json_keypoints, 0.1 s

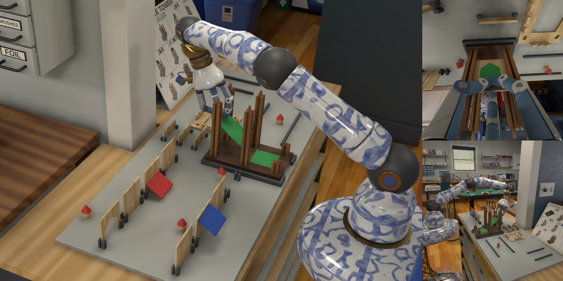R 543 -170 146, -40 -3 -92, -47 -85 23, 1, tips 0 -7 145, 6 0 144, -10 6 147. Base. Camera 36 1105 991, 32 -76 -57, -91 -41 4
{"arm": {"points": [590.8, -166.6, 256.0, 547.9, -161.5, 143.5, 538.1, -179.4, 148.4], "thumb": [0.0, -7.4, 144.6], "index": [6.3, 0.4, 144.3], "middle": [-10.4, 5.6, 147.2]}, "base": [0.0, 0.0, 0.000]}

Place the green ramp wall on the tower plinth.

{"arm": {"points": [592.5, -165.8, 229.6, 551.6, -152.6, 115.8, 532.8, -186.8, 125.7], "thumb": [0.0, 11.5, 133.0], "index": [-18.9, -11.3, 123.8], "middle": [18.6, -10.6, 123.6]}, "base": [0.0, -0.1, 0.000]}
